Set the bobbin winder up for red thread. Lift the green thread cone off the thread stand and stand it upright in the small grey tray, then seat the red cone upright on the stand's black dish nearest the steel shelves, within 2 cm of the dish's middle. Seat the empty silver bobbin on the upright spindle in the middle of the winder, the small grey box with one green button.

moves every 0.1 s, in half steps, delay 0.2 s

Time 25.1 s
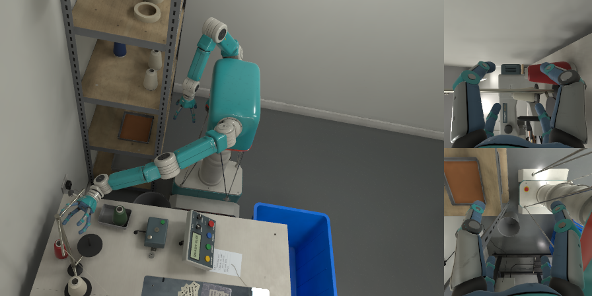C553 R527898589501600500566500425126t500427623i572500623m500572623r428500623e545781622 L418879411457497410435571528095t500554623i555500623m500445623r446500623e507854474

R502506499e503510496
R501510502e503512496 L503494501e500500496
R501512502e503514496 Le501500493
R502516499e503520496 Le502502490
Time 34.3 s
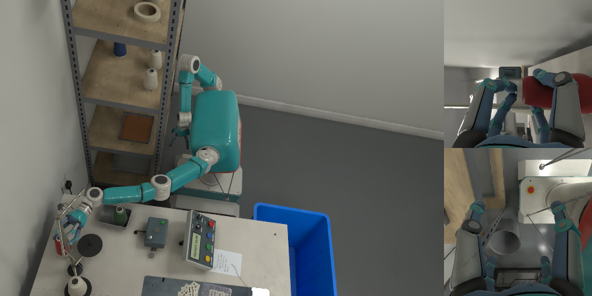C553 R527960589501600500566500425126t500427623i572500623m500572623r428500623e523847630 L412880396457496410435571528039t500541623i512500616m500488616r468500622e503890466

Lr521502493
Lr521502493
Lr521503493
Lr521503493
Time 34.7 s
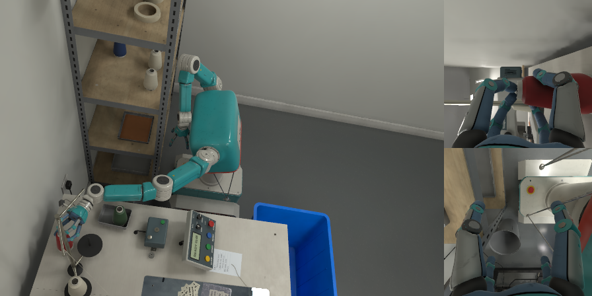C553 R527960589501600500566500425126t500427623i572500623m500572623r428500623e523847630 L412879399457496410435571528039t500541623i512500617m500488616r468500622e504889465

Lr521503493
L503496501r521503493
Lr521503493
Lr521504493
Lr521504493
L502494499r521504493
L503484501r521504493
L506470504r521504493
L511448508r521504493
L513428509r521505493
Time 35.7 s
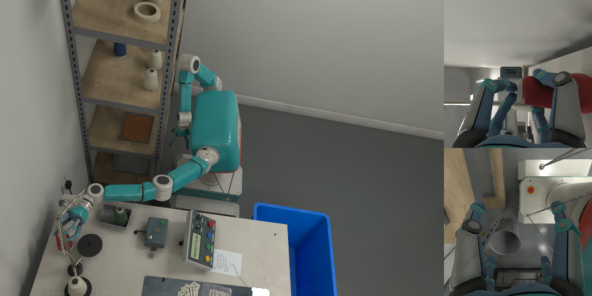C553 R527960589501600500566500425126t500427623i572500623m500572623r428500623e523847630 L412878399457496410435571528039t500541623i512500617m500488616r468500622e504888465

L518416509501500502500r521505493
L521414508r521505493
L527416501504498503500r521505493
L534418497507496506500r521505493
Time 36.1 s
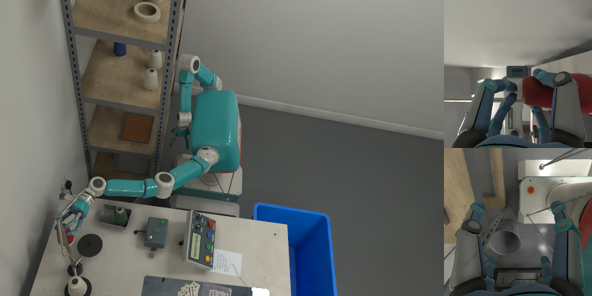C553 R527960589501600500566500425126t500427623i572500623m500572623r428500623e523847630 L414865401457497410435570528039t500541623i512500617m500489616r468500622e505883466

L541426494507496506500r521506493
L549436490506496504500r521506493
L559456485506498504500r521506493
L566474485504498503500r520506494
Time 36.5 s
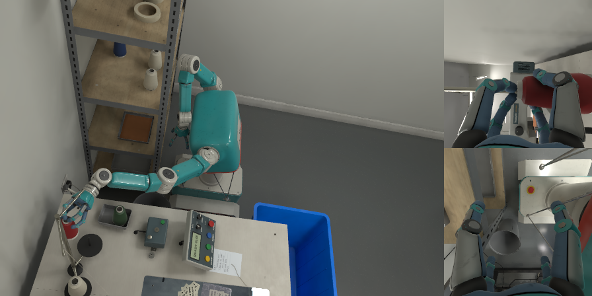C553 R527960589501600500566500425126t500427623i572500623m500572623r428500623e523847630 L421848400459499409433567530039t500541623i512500617m500489616r468500622e507877469

L561494485501496502500r520506494
L546512490500494500500r520506494
L528534494500492500500r521506493
L514550496500490500500r521506493
